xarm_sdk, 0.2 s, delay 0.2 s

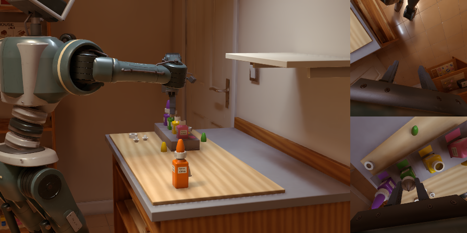R 547 -179 990, 1 1 -100, -81 -59 -1, 32. L 373 272 1066, 1 0 -100, -29 96 0, 52. Base. Camera -931 -1433 1320, 75 63 -18, 64 -77 0
right.set_servo_cartesian([547.1, -179.4, 990.2, -179.3, 0.0, -53.9])
right.set_gripper_position(251)
left.set_servo_cartesian([372.8, 271.7, 1066.3, -179.8, 0.6, -163.3])
left.set_gripper_position(402)
base.move(0.0, 0.0, 0.0)

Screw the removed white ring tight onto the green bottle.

right.set_servo_cartesian([547.3, -178.2, 987.9, -179.6, 0.2, -98.7])
right.set_gripper_position(208)
left.set_servo_cartesian([373.1, 271.7, 1066.1, -179.8, 0.5, -163.3])
base.move(0.1, 0.0, 0.0)
